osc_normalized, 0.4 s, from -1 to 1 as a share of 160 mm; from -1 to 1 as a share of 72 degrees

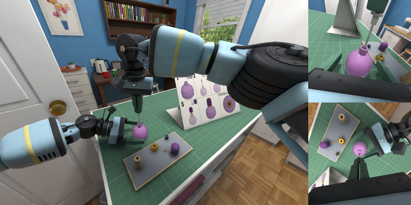R 583 -18 152, 0 0 -100, 34 94 0, 5. L 580 -17 33, 0 -95 -31, -100 0 1, 100. Base. Camera 244 -17 372, 85 -16 -50, -18 -98 0

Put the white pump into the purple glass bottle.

[0.000, -0.001, -0.225, 0.000, 0.000, 0.000, 1.00, 0.000, 0.000, 0.000, 0.000, 0.000, 0.000, -0.82, 0.000, 0.000, 0.000]
